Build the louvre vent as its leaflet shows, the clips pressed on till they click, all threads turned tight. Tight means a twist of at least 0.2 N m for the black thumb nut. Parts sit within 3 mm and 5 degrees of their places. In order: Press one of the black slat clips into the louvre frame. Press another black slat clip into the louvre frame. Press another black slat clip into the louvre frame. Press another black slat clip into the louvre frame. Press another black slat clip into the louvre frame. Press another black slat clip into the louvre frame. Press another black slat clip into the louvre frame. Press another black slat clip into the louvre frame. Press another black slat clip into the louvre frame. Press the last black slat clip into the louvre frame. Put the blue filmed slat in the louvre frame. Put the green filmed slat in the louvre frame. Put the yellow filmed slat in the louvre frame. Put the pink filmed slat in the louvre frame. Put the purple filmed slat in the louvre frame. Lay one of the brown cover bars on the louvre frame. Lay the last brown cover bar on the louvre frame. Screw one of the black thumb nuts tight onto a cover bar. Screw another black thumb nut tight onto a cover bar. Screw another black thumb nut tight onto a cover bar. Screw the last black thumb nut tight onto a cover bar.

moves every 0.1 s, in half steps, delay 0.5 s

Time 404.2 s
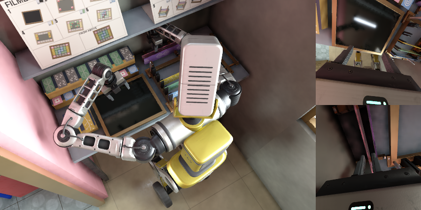C563 R492788495499600501547501412019e547733448 L451752396519598510581479555085e410716328

R531526517
R537530519
R532526519
R524522516
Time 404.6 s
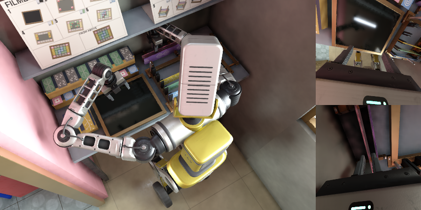C563 R492788496499600502547502412019e547733448 L451752396519598510581479555085e410716328

R516514511
hold
hold
R499498498500500500481
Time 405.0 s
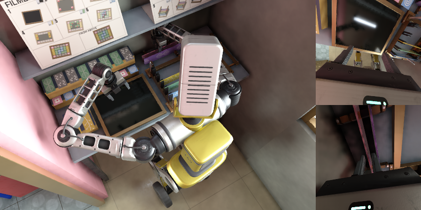C563 R499793500498600503547503412019e552736449 L451752396519598510581479555085e410716328

hold
hold
hold
hold
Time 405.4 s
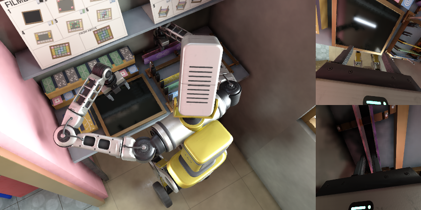C563 R501796501498600503547503412019e554737450 L451752396519598510581479555085e410716328

hold
R499484503
R499468503503500501500
R500462500514500507500
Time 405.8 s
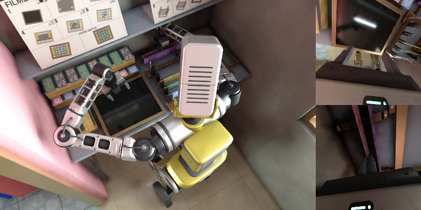C563 R501795501499600503547503412003e554737450 L451752396519598510581479555085e410716328

R503466497523500512500
R506472493529500516500
R506476489530500518500
R505476487530500518500
R505474487530500518500
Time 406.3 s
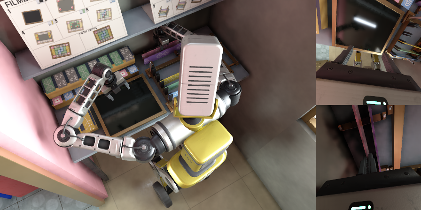C563 R502793501499600502547503412003e555736450 L451752396519598510581479555085e410716328

R506474484531500517500
R511468480529500516500
R520452461
R531438441500500500500
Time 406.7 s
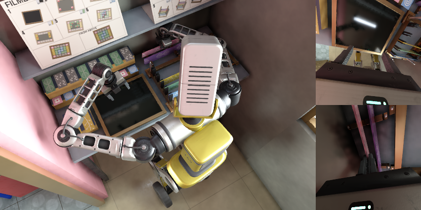C563 R502786500488597523546525415003e572736453 L451752396519598510581479555085e410716328

R538432428489500494500
R541438423480500489500
R541460423471498484500
R538482428468498481500
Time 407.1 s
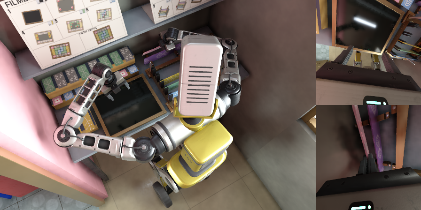C563 R504780496477587544541549423003e585737452 L451752396519598510581479555085e410716328

R535500435468500481500
R531510441466500482500
R529516446467500484500
R525518452471500484500
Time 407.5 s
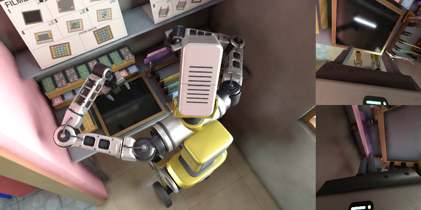C563 R512766480480591537542542420003e593731451 L451752396519598510581479555085e410716328

R518522466479500487500
R510522478486500493500
R504514489
R503504497497500499500
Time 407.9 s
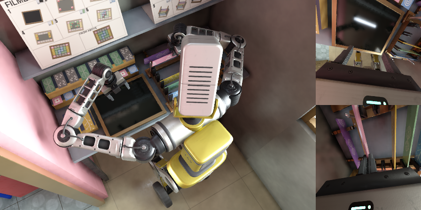C563 R519766468491598517546519413003e593730451 L451752396519598510581479555085e410716328

hold
hold
R500512500
R500524500502498499500
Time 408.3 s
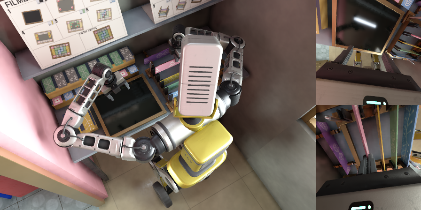C563 R523771460499600500547500412003e593731451 L451752396519598510581479555085e410716328

R500530500
R500532500
R500538500
R500542500
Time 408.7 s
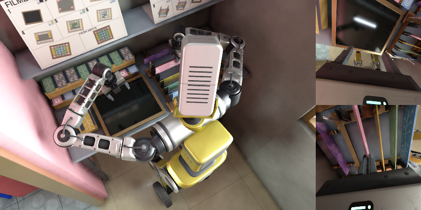C563 R523771460500600500547500412003e593732451 L451752396519598510581479555085e410716328

R500540500
R500534500
R500526500
R500520500
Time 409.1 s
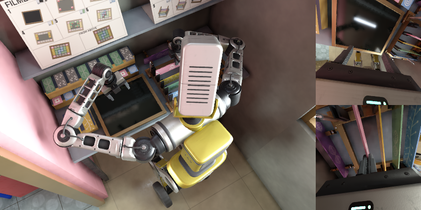C563 R523777460500600500547500412003e594734451 L451752396519598510581479555085e410716328

hold
R502504499
hold
hold
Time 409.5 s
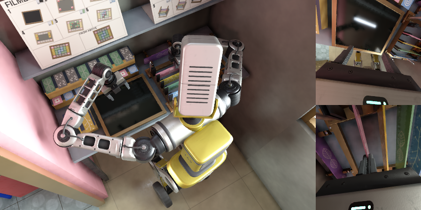C563 R523787460500600500547500412003e594737450 L451752396519598510581479555085e410716328

R502506499500500500516
hold
R500504500
hold
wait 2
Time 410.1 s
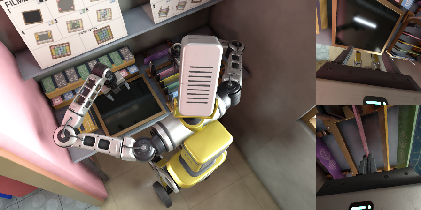C563 R523788460500600501547501412003e594738450 L451752396519598510581479555085e410716328

R500480500
R500456500
R500428500
R497418503
R480460520e474478509
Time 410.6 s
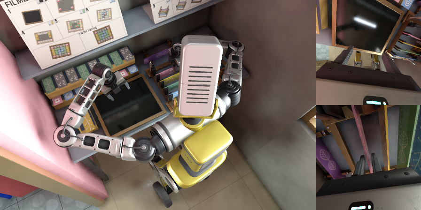C563 R523789460500600501547501412019e594738450 L451752396519598510581479555085e410716328

R461516541
R451556552
R447570554
R440554561500500500500
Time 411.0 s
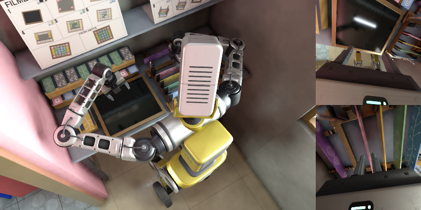C563 R523778460500600501547501412019e594735450 L451752396519598510581479555085e410716328

R433532571
R430512574
R434504568
R449500553
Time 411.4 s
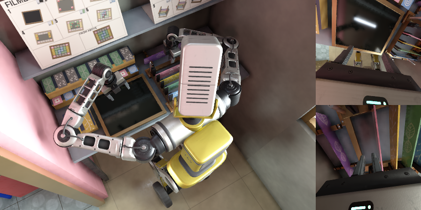C563 R515782469500600500547500412019e586734452 L451752396519598510581479555085e410716328

R468502536
R485500520
R494500507
hold
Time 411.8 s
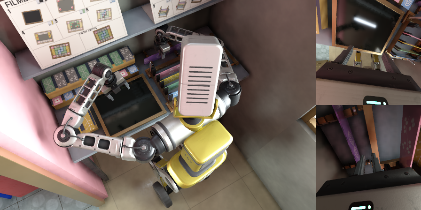C563 R501788483500600499547499412019e568736453 L451752396518598510581479555085e410716328

hold
R510510507500502500500
R522520515
R532528519
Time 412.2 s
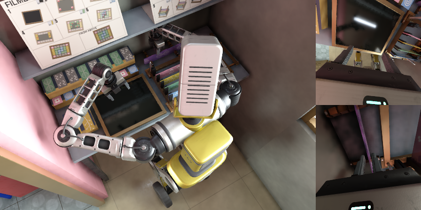C563 R495787490500600500547500412019e556734451 L451752396519598510581479555085e410716328

R535530520
R531528517
R525522513
R514510507
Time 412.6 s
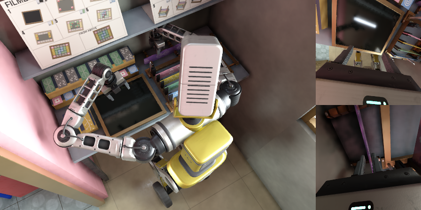C563 R496788490500600500547500412019e556734451 L451752396519598510581479555085e410716328

hold
hold
R500500500500500500481
hold
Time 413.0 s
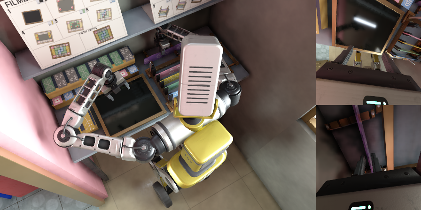C563 R503795494500600500547500412019e560737451 L451752396519598510581479555085e410716328

hold
hold
hold
hold
R500482500
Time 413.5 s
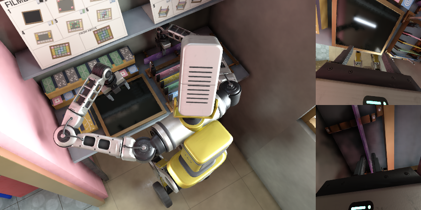C563 R504796495500600500547500412014e562738451 L451752396519598510581479555085e410716328

R500464500503500501500
R501460497514500507500
R504468494523500514500
R507474490530500518500
R506474489532500519500
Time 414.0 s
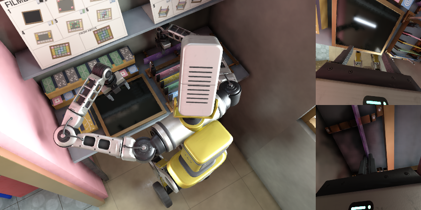C563 R504796495500600500547500412003e562738451 L451752396519598510581479555085e410716328

R506474489535500520500
R508474488535500520500
R510468483534500518500
R512456477529498516500
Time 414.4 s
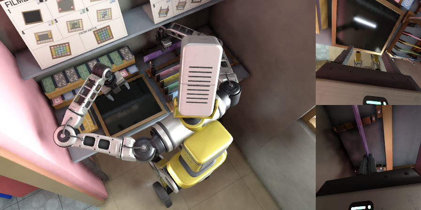C563 R505789494495599510547511412003e569736453 L451752396519598510581479555085e410716328

R517436464509498505500
R527420451486500493500
R535432435474500485500
R540462426469500483500
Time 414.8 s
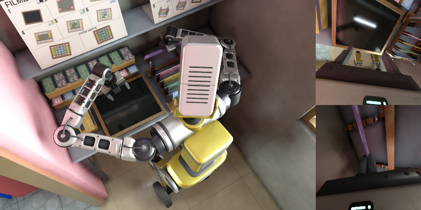C563 R506783492482592534543539418003e585736452 L451752396519598510581479555085e410716328

R534498437468500481500
R525522456468500481500
R514530472474500485500
R506524484483500490500
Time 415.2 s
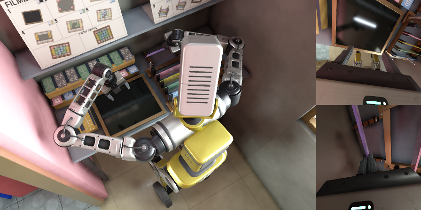C563 R510771485478588541541547422003e593732451 L451752396519598510581479555085e410716328

R503512492491500495500
hold
hold
hold
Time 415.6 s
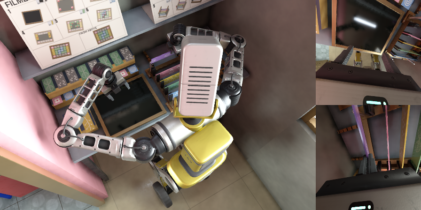C563 R517768472489597521546523414003e593730451 L451752396519598510581479555085e410716328

R496502506486498493500
R493506510475498487500
R494512507480500489500
R499518503
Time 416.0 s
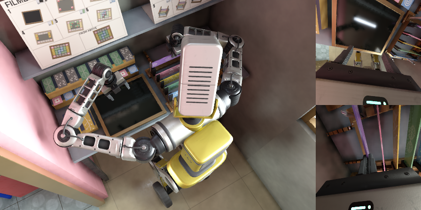C563 R518772470493599512546514413003e591730452 L451752396519598510581479555085e410716328

R502524499
R500530500
R500538500
R500542500
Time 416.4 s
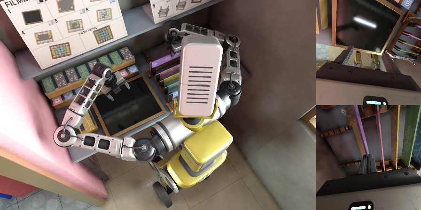C563 R517773471499600501547501412003e587731452 L451752396519598510581479555085e410716328

R500542500
R500536500
R499526498
R500518500
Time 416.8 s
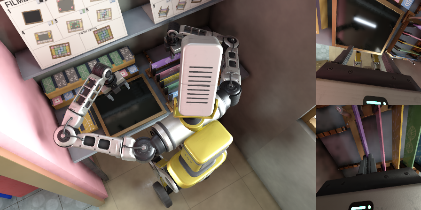C563 R517777471500600500547500412003e586732452 L451752396519598510581479555085e410716328

R500510500
hold
hold
R500506500500500500516
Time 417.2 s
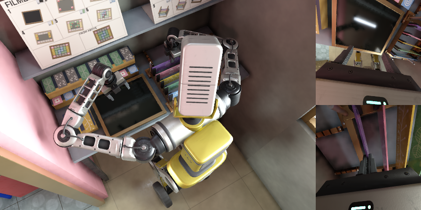C563 R517787471500600500547500412003e586736452 L451752396519598510581479555085e410716328

hold
hold
hold
hold
hold
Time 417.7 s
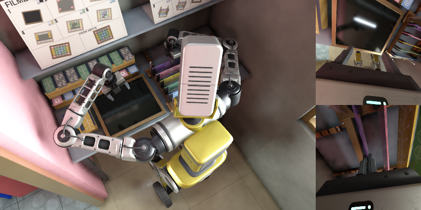C563 R517788471500600500547500412003e586737452 L451752396519598510581479555085e410716328

R506480504500514500500
R517462508500532500517
R539454520500544500500
R564454531500550500500
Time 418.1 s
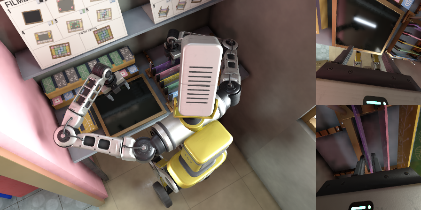C563 R517789471500600500547500412019e586737452 L451752396519598510581479555085e410716328

R581460541500548500500
R590472546500542500500
R593480549498538501500
R593484549499538498500
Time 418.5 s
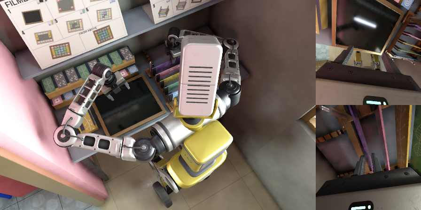C563 R519785472500600500537500407034e588736452 L451752396519598510581479555085e410716328

R593490547499538498500
R593494547500538500500
R595496548500536500500
R595498548500538500500
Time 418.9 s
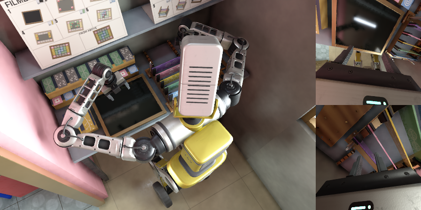C563 R532777479500600500507500400036e599732449 L451752396519598510581479555085e410716328

R593504549500540500500
R591514547502542499500e521490489
R582536543501550497500
R570558535499558498500
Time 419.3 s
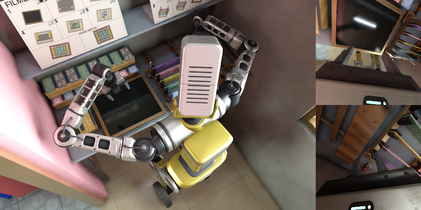C563 R555774490500600500475500403036e610730445 L451752396519598510581479555085e410716328

R545578522500556500500
R523584512502550499500
R508568503502538499500
R501546502502524499500
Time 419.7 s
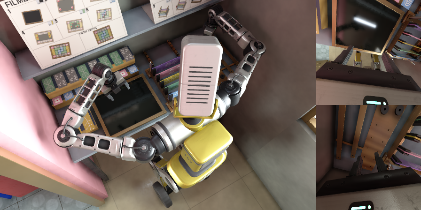C563 R575775500499600500448499414036e616729441 L451752396519598510581479555085e410716328

R500522500500512500500
R500508500
hold
hold
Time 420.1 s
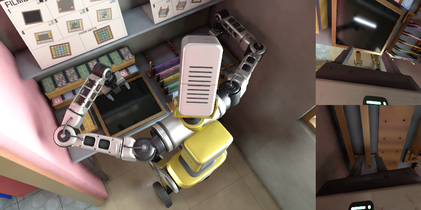C563 R585790506500600499419500442036e616732441 L451752396519598510581479555085e410716328

R504508489
R511516480502498499500
R517524473
R516528471
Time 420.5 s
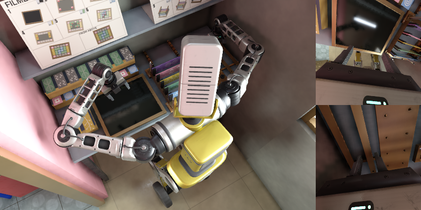C563 R586797506500600499412500452036e616733441 L451752396519598510581479555085e410716328

R513524475
R509516481
R504510489500498500500
R503504497
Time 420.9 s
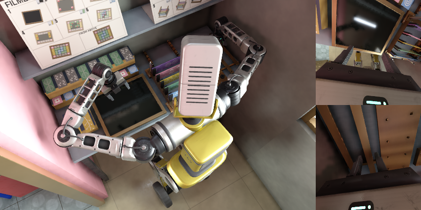C563 R587799503500600500413500451036e618733439 L451752396519598510581479555085e410716328

hold
R500500500500500500464
hold
hold
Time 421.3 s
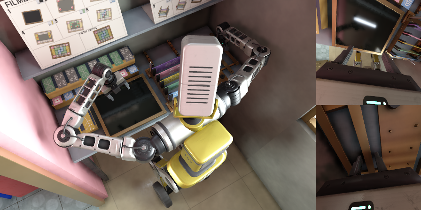C563 R589803498500600500413500451036e622733436 L451752396519598510581479555085e410716328

hold
hold
hold
R494482496
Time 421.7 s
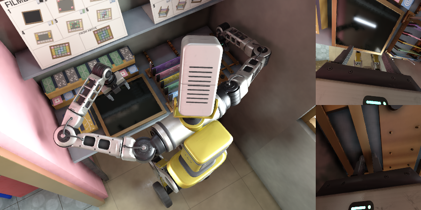C563 R590804498500600501413501450021e623733436 L451752396519598510581479555085e410716328

R487462490
R470444481
R451436469
R436438458498502501500
R427444453
R422450451
R421452450
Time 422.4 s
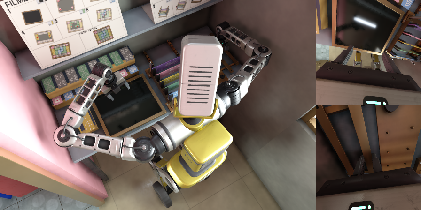C563 R588800497500600501413501450021e623732435 L451752396519598510581479555085e410716328

R420456448
R417464445
R415470446e460498528
R412476445500502500500
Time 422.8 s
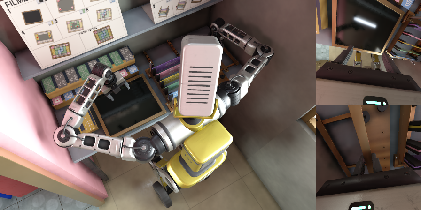C563 R576787489500600501413500451021e624730435 L451752396519598510581479555085e410716328

R412480445
R412486445
R412490445498500501500
R411494443
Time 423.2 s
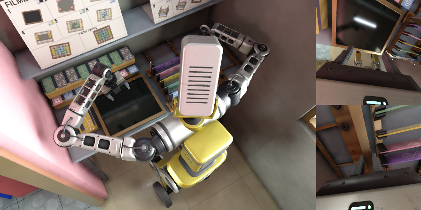C563 R561779479500600501413500451021e619730439 L451752396519598510581479555085e410716328

R411496443
R411498443
R411500443500502500500
R414502444
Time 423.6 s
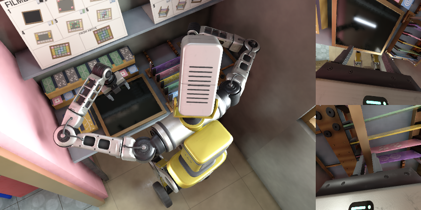C563 R540774466500600501412501452021e608731446 L451752396519598510581479555085e410716328

R418508447
R424514452e426502502
R448520466
R473524483
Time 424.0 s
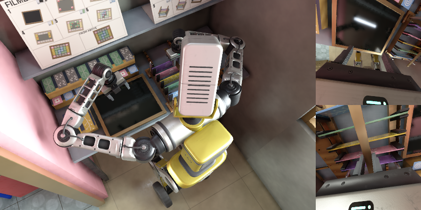C563 R520773454500600500412500452021e591733451 L451752396519598510581479555085e410716328

R490518493
hold
hold
hold
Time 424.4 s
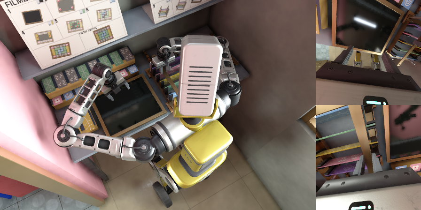C563 R503775443500600500412501453021e572734453 L451752396519598510581479555085e410716328

hold
hold
R501504502498500501500
R501508502
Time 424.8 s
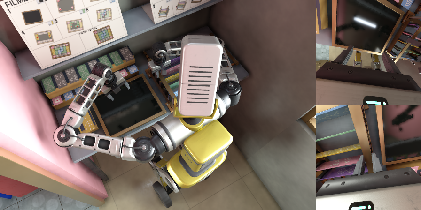C563 R499778440500600500412500453021e569735453 L451752396519598510581479555085e410716328

R500510500
R500510500
R500514500
R502516499499500498500
R500516500
R500514500
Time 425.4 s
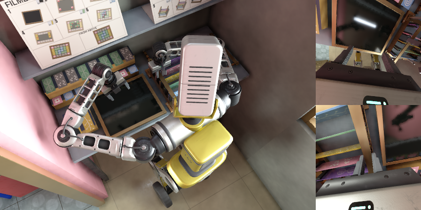C563 R499779441500600500412500453021e570736453 L451752396519598510581479555085e410716328

R500508500
hold
hold
R500500500500502500512
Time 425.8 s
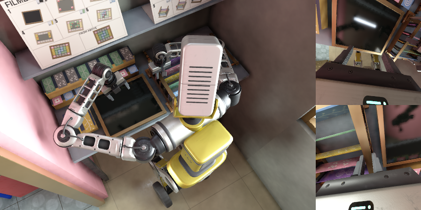C563 R499782440500600499412500453021e570737452 L451752396519598510581479555085e410716328

hold
hold
hold
hold
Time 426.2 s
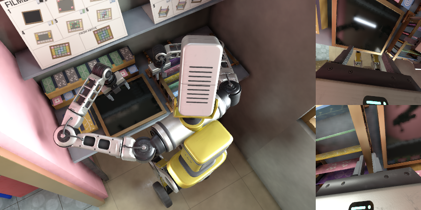C563 R499784440500600500412500453021e570738452 L451752396519598510581479555085e410716328

hold
R500478500
R503454503500498500503
R517430514e510454507
R534422529501500497500e530426509
R558442549502500495500e557434506
